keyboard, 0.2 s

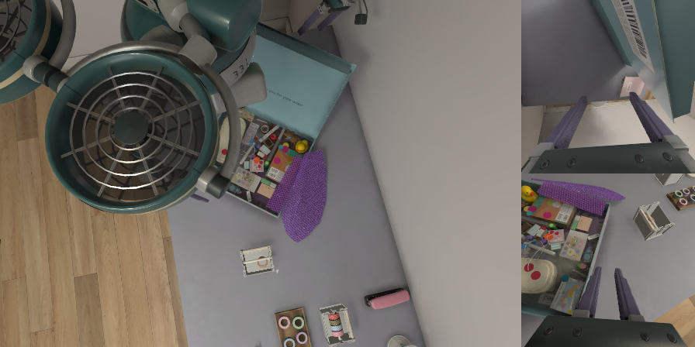R -179 973 106, 53 82 -21, -30 -5 -95, 24. L 158 786 592, -48 88 -5, -75 -44 -49, 80. Camera 1111, 0 98 18, 100 0 0

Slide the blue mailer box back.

R> a26 f11 w34 i1 e4 l1
